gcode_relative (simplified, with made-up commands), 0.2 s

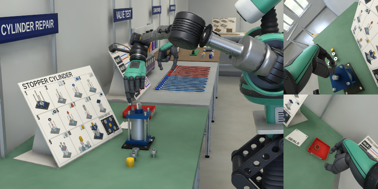R 445 -292 230, 0 0 -100, 100 -1 0, 22, tips 15 22 124, 15 73 126, 7 44 74, -10 40 66, -21 39 59. L 514 137 182, 0 0 -100, 1 -100 0, 10, tips 15 -29 124, 16 -63 125, 7 -45 63, -10 -43 56, -22 -42 51. Base. Camera 178 1563 525, 20 -96 -22, -98 -20 0

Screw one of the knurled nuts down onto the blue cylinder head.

T2 G91 G1 X3.7 Y-5.5 Z-15.9 A0.3 B0.1 C1.8 S0.0
